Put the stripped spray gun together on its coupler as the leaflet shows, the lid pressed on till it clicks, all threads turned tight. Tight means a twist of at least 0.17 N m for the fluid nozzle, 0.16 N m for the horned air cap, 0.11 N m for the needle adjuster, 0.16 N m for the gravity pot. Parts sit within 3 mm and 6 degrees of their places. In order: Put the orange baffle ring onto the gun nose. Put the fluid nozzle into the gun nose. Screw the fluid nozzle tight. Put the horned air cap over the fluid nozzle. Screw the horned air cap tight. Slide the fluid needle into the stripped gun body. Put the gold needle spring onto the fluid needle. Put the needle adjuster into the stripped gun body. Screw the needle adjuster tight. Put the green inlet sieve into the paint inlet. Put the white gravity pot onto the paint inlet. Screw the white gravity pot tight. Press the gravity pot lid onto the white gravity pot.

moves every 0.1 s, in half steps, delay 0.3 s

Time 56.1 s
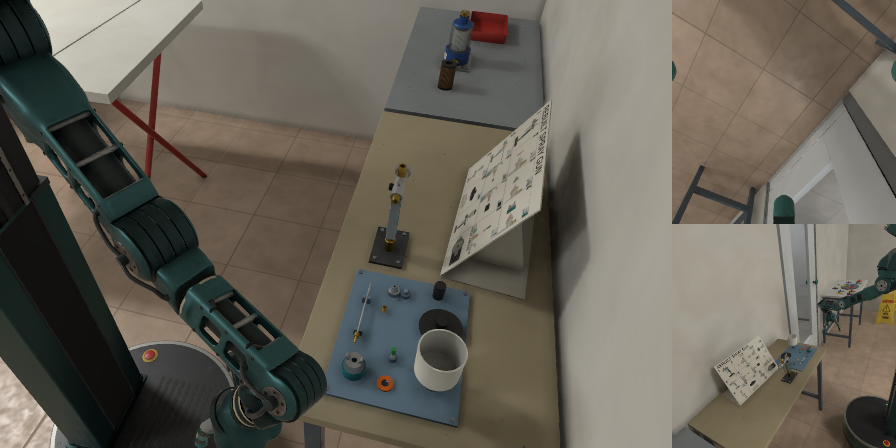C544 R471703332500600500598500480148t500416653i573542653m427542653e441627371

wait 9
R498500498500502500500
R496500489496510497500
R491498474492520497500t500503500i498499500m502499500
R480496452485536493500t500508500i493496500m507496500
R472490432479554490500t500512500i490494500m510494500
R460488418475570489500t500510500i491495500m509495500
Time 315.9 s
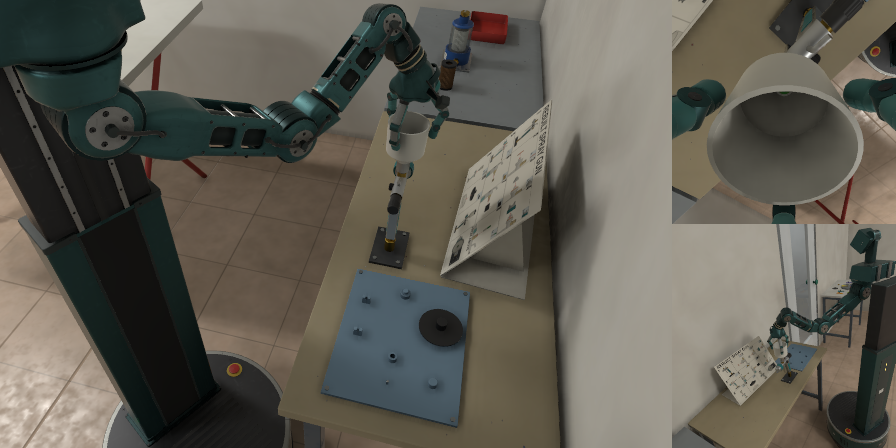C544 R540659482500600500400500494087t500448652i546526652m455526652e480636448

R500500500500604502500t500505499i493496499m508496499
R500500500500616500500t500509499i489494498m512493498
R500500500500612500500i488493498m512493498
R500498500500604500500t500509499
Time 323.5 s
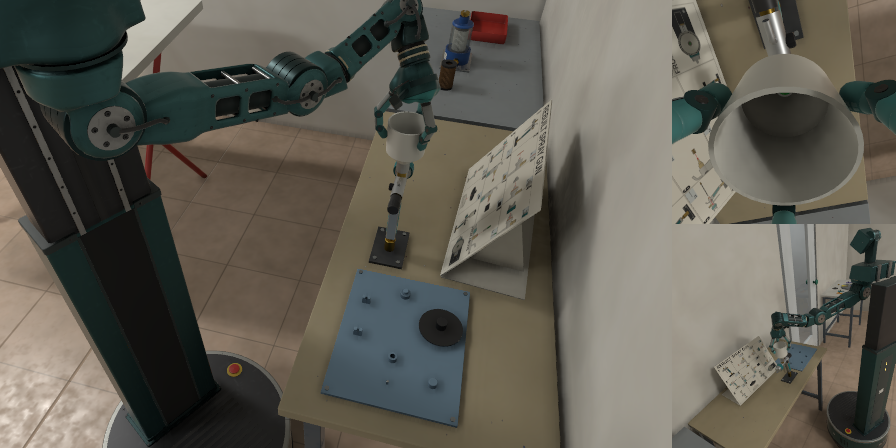C544 R541659482500600500452500588081t500452652i543525652m457525652e484616455

R500502500500414502500t500498500i502501500m498501500
R498502498500394500500i501500500
R499500496500386498500t500498500
R498500498500384498500t500499500
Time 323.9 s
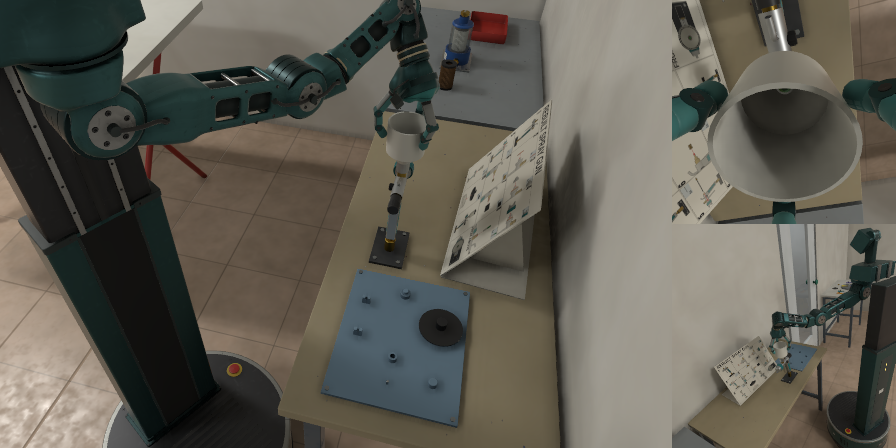C544 R541659482500600500441500581087t500449652i545526652m455526653e483620455

R500500498500392500500t500503500i497498500m502499500
R502500498500432500500t500505500i495497500m504498500
R500500498500482500500t500505500
R500500500500542500500t500505500i499500500m504498500
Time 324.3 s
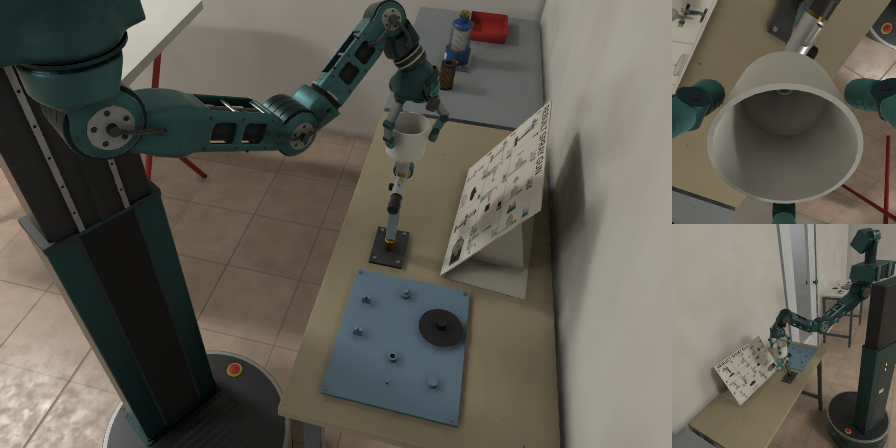C544 R540659482500600500401500515089t500447652i546527652m455526653e480635449

R498500500500588500500t500501500i498499500m502499500
R500500500500612500500t500505499i493496499m507496499
R500500502500616500500t500508499i488493499m511494499
R500498500500610500500t500510499i487493499m512493498
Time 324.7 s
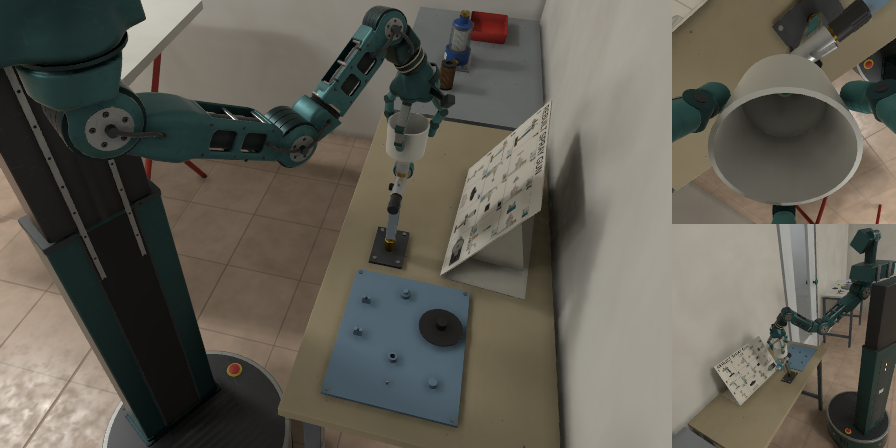C544 R541659482500600500400500497083t500452652i544525652m456525653e480637447

R500498502500602500500t500509499
R500498502498574500500i488493498
R500498500498536500500
R500498502500510500500
